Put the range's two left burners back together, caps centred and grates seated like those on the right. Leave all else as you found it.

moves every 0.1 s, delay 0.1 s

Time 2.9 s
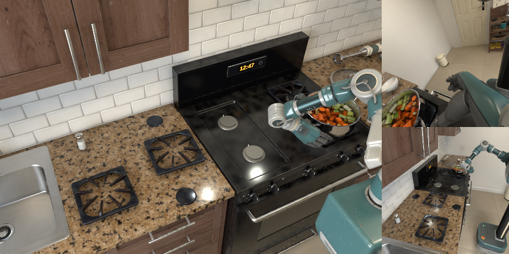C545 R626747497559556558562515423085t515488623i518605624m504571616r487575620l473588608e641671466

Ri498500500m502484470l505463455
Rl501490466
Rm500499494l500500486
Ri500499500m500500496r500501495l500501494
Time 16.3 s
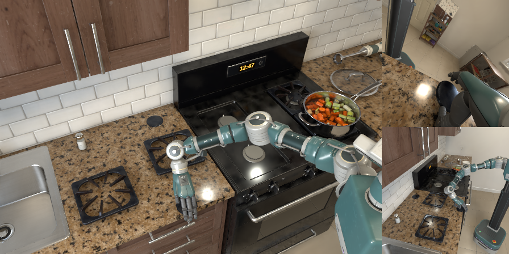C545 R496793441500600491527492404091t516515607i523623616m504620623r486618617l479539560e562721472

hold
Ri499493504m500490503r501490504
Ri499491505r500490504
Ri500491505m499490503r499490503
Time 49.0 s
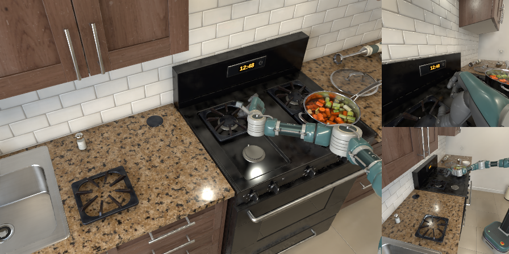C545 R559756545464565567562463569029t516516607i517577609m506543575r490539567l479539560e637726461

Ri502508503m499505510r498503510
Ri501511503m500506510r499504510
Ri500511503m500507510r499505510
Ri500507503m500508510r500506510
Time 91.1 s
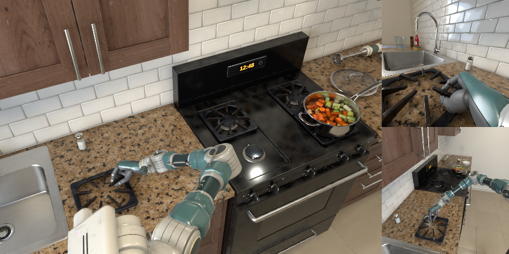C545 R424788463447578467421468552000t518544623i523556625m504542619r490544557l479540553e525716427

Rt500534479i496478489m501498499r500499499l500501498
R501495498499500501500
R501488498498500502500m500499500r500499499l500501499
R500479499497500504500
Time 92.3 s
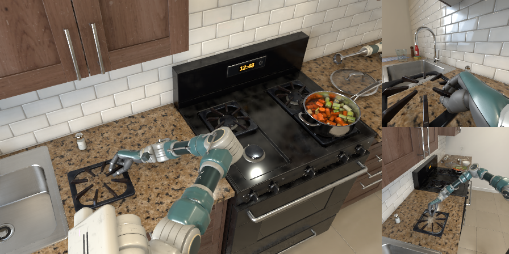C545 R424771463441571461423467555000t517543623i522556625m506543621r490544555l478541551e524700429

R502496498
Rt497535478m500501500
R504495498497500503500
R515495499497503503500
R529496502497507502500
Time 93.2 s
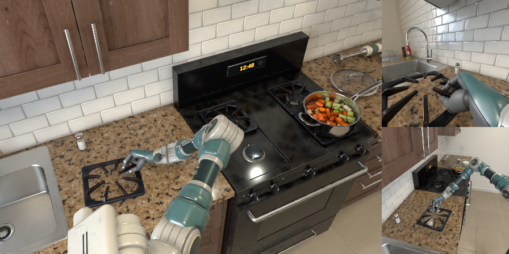C545 R439772466437571469431467565000t517543623i522556625m506544620r490544555l478541551e523685428

R560496509498516502500
R559497509498516502500t496534479i497479489m499492494
R558497509499516502500
R558497509499516502500t495535479m499494495
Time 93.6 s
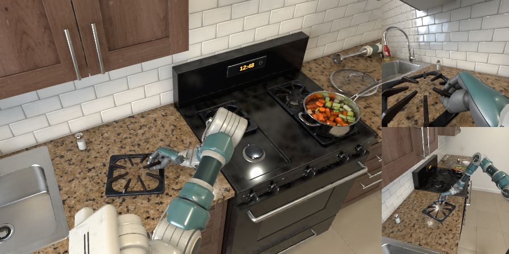C545 R463772471432571485448467579000t517543623i522556625m505543620r490544555l478541551e525675425

R558497508498516502500
R559498508498517502500
R559497509499517502500
R558497509499516502500
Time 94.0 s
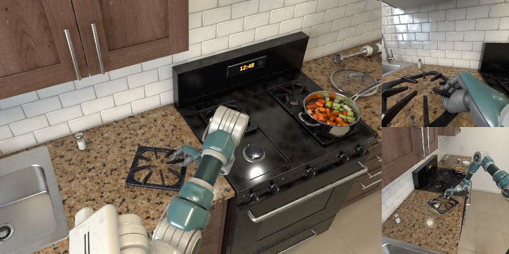C545 R486772476430572500467468588000t516543623i523555625m506543620r490544555l478541551e525672423

R558497509499516502500
R558498509500516502500
R558498509500516502500
R558497509500516502500
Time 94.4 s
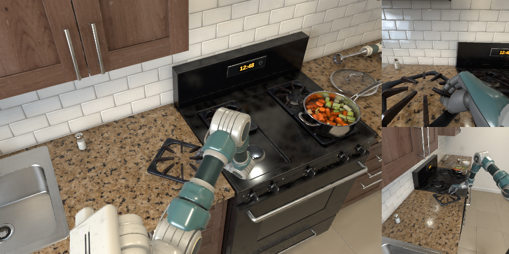C545 R509772481433573515487468594000t516543623i523555625m506543620r490544555l478541551e527673423

R558497509500517502500
R558497509500517502500
R558497509500517502500
R557497509501516502500
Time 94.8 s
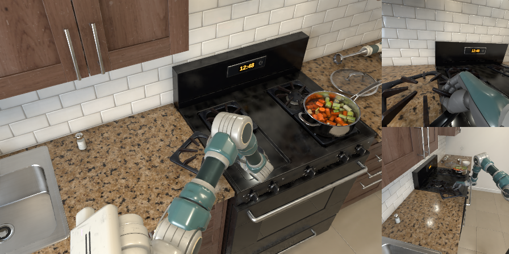C545 R532773485439573530508468594000t516543623i523555625m506543620r490544555l478541551e528677424

R557497510501517502500
R557497510501517502500
R557496510501517501500
R556496510501517501500
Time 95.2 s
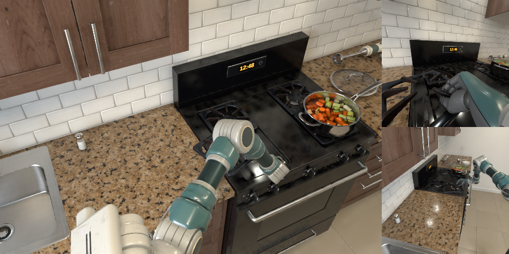C545 R556774490447574543528468590000t516543623i523555625m506543620r490544555l478541551e530685425

R551497509502516501500
R545501508502515501500
R531509505502510501500t494535479i496480490
R518516503
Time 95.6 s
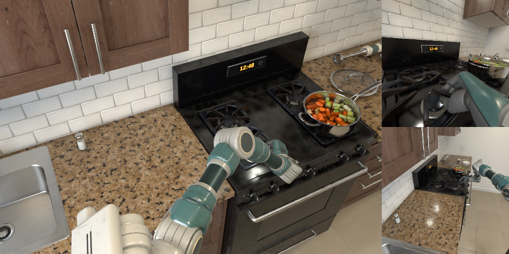C545 R577775494458574553546467583000t516543623i523555625m506542620r490544555l478541551e531694426

R506513500
Ri495483492
R499494499502501502500
R499494498i497482490
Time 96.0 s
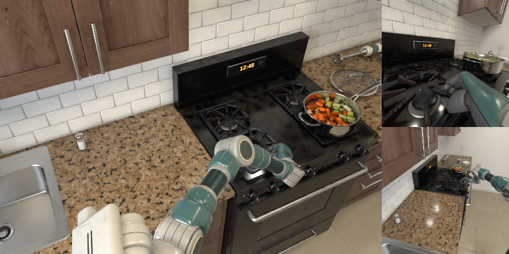C545 R582781496460574554549467581000t516542623i523554625m506542619r490544556l478541551e531703426

R499496498503501503500i500478488m499494495
hold
R499496498504500502500
R499495498i498480489
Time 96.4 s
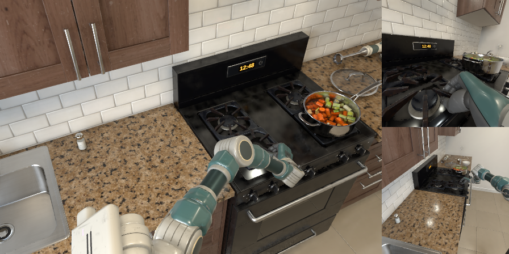C545 R582781496460573555550467580000t516542623i521555625m505542619r490544555l478541551e531703426

Rt495536478i497481490
hold
hold
Ri496484492
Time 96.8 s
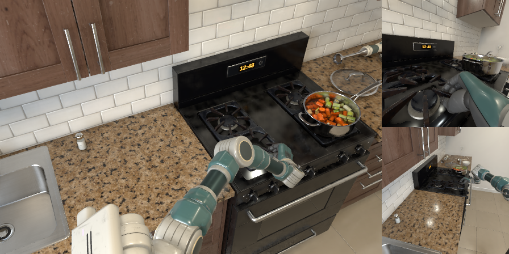C545 R582781496461573556550466580000t516542623i524554624m505542619r490544556l478541551e531704426

R497494498i496486493
R496494499i495488494
R496494499502500503500
hold
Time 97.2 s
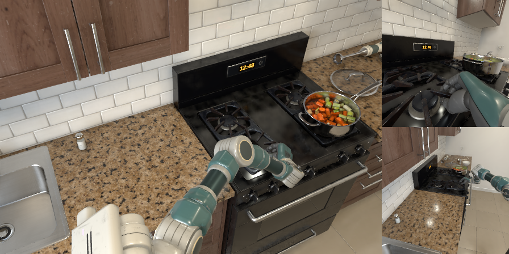C545 R581780496461573556549465580000t515541624i526553624m505541619r490544556l478541551e531703426

Ri496484492
hold
Ri498482491
R499497497503503502500i500481490
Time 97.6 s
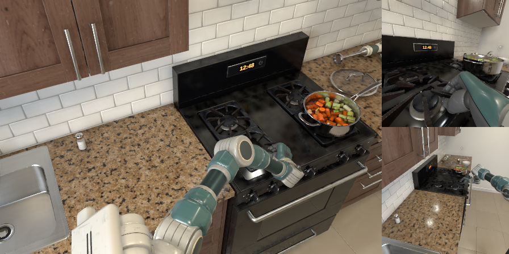C545 R581780496460572556550466580000t515541624i519553624m505542619r490544556l478541551e531703426

R500502496504508501500
R501508495505510501500i498484492m499494495
R500512495504510501500i498486493
R500513496504507502500i497488494
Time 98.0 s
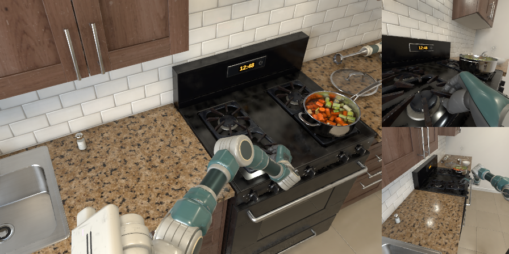C545 R582782496466571561556463574000t515540624i524552624m505541619r490544556l478541551e531702426

R499508497503503502500i495493496m500496496
R499504498
R499502497i496489495
R499501497i497487494m500495496
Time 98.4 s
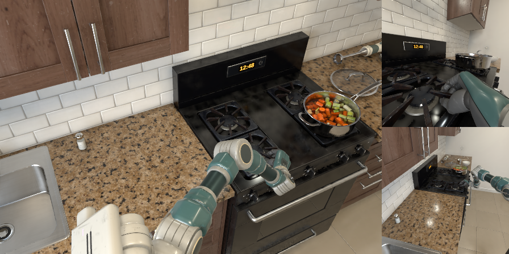C545 R582788495470570565560461570000t515540624i524553624m505541619r490544556l478541551e531706426

R499499498
hold
Ri496487494
Rm500495496
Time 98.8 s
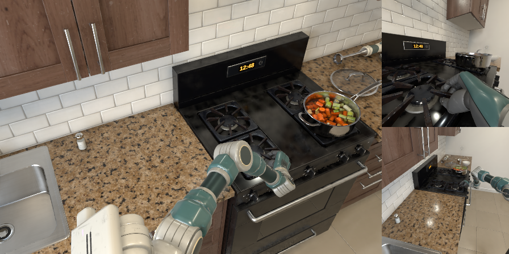C545 R582789495469569565560461570000t515541624i525553624m505541619r490544556l478541551e531708426

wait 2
R499498498
R499500498
R499501498
R498500499
R498501499
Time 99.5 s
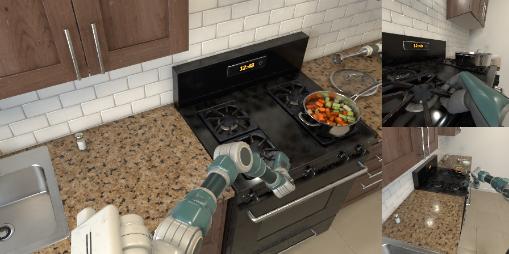C545 R582790495469569565560461570000t515541624i525553624m505541619r490544556l478541551e531709425

R498503499
R499496498501500502500
hold
R499496499501500501500
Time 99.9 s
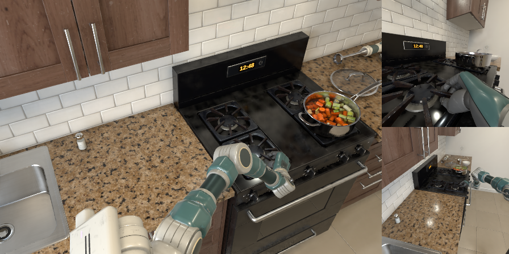C545 R582790495469569565560461570000t515541624i525554624m505541619r490544556l478541551e531710425

hold
hold
Rt496537478
R498499500499500498500t498525488i497491496m500497498
R498498500t499506498i499498499m500499499r500499500
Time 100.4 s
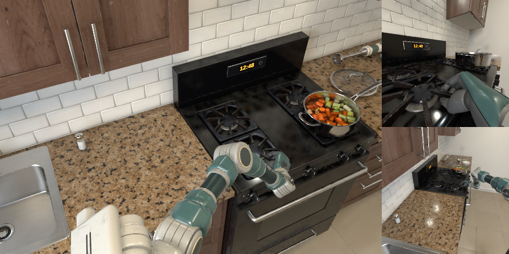C545 R582790495468569565560461570000t515541624i525554624m505541619r490544556l478541551e531709425

Rt500499500i500501500m500501500r500500501
R499497499t499498500i500501500m500502500
Rt499498500i500502500m500503500
R499497498t499498500i500503500
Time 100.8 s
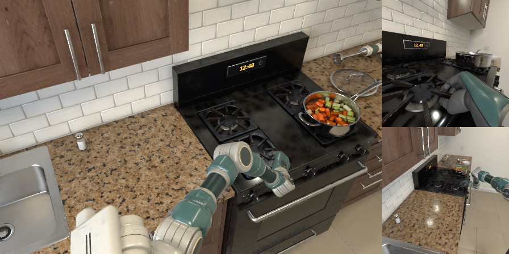C545 R582790495470570565560461570000t516539624i525555624m505542619r490544557l478541551e531709425

R499497498t499494500i500507501m500512503r500499501l500499501
R499497498t499491500i500508501m500519505r500497505l501497503
R499495498t499491500i499505501m501521505r500498504l501498505
R499490498t500495500m501510503r500498506
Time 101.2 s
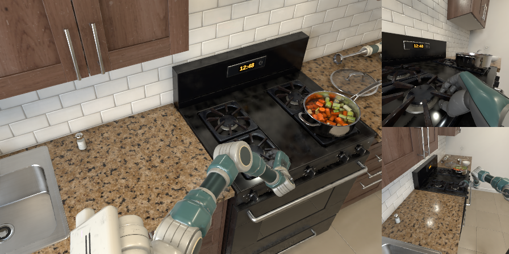C545 R582789495470570565560461570011t515532624i525562625m505555622r490543559l478540552e531708426

R499484498i499501500m501502501r500498503
R499476497t500501500r500499503l500500502
R500474495r500500502
R501476495r500500502l500500502
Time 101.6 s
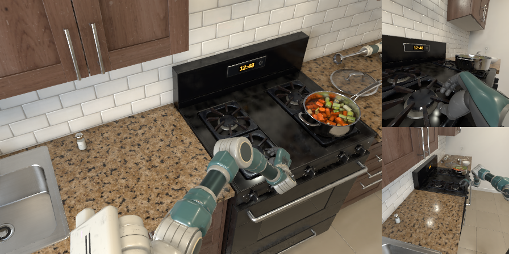C545 R582783495470570565560461570022t515528624i524564625m506565625r490540564l478539557e531702426

R501483495t500501500
R500491497l501500502
R499497498
hold
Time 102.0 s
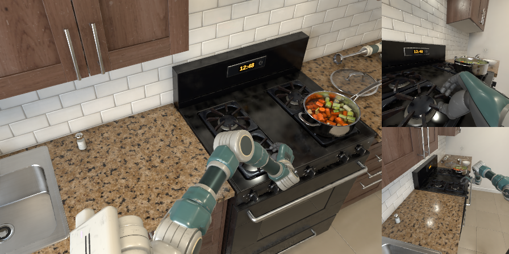C545 R583776493470570565560461570020t515529624i524564625m506565625r490540566l478539559e531696426

hold
hold
hold
R499500499
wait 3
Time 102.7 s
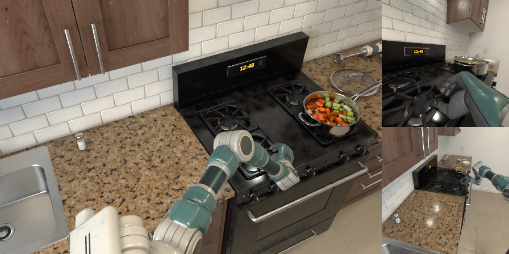C545 R583776493470570565560461570020t515529624i524564625m506565625r490540566l479539560e531696426

Rt501500500i500502500
Rt520504500i501514502m500508503r500500502
Rt542526490i503542496m501534505r499501521l500500509
Rt547545474i503564481m500563495r496532550l495512534
Rt528557460i502559472m498570479r492585541l485549542
Rt501550460i500531481r493600505l477578516
